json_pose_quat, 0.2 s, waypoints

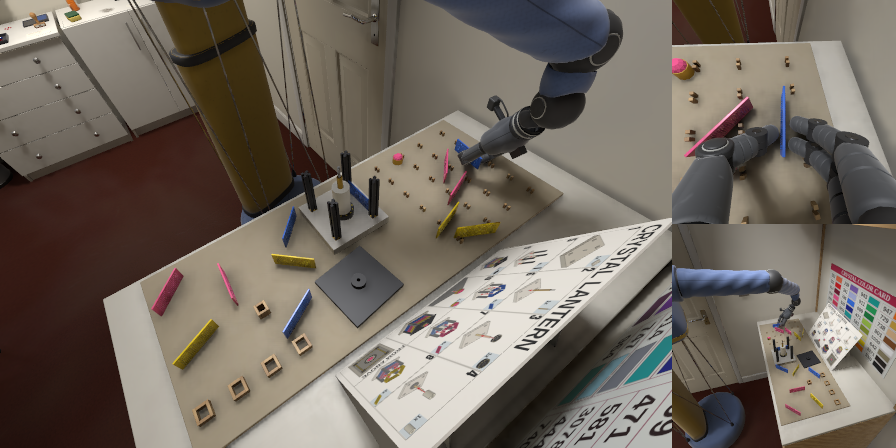R 825 8 918, -44 32 -84, 50 86 6, 13, tips 0 -19 176, 15 17 178, -15 17 178. Base. Camera 952 -676 1472, -41 45 -79, 80 60 -7
{"arm": {"position": [0.825, 0.008, 0.918], "rotation": [0.261, -0.242, -0.929, -0.103], "gripper": 0.013, "thumb": [0.000, -0.019, 0.176], "index": [0.015, 0.017, 0.178], "middle": [-0.015, 0.017, 0.178]}, "base": [0.000, 0.000, 0.000]}

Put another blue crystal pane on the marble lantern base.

{"arm": {"position": [0.824, 0.008, 0.917], "rotation": [0.261, -0.236, -0.931, -0.100], "thumb": [0.000, -0.017, 0.176], "index": [0.015, 0.015, 0.178], "middle": [-0.015, 0.016, 0.178]}, "base": [-0.001, -0.001, 0.000]}
